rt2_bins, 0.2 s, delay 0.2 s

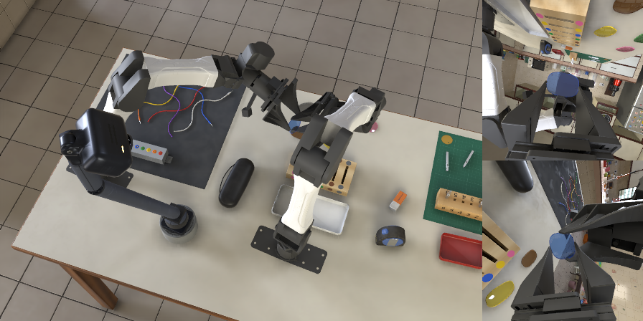R 350 -204 908, 12 88 -46, 11 45 89, 41. L 353 -187 912, -17 -92 -35, 99 -16 -6, 55. Camera -430 -442 2147, 43 23 -87, 41 -91 -4

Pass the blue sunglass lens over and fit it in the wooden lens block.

0 128 128 128 128 128 128 58 128 128 128 128 128 128 77
